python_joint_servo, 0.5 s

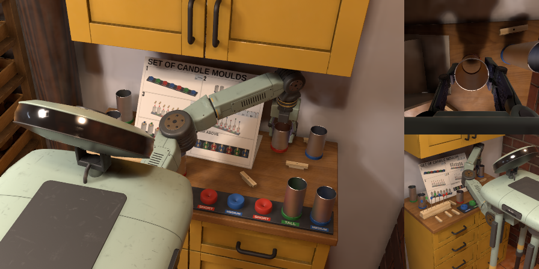R joints 4 108 82 55 90 100 -56, 811 -341 87, 22 0 -98, -4 -100 -1, 53. Torso joints 610. Camera -478 -339 1017, 78 16 -60, 22 -97 3
arm.servo_j([0.062, 1.892, 1.433, 0.961, 1.578, 1.753, -0.986])
arm.gripper.move(0.053)
torso.move(0.610)

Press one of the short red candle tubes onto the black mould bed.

arm.servo_j([-0.132, 1.920, 1.307, 1.506, 1.512, 1.786, -1.066])
arm.gripper.move(0.040)
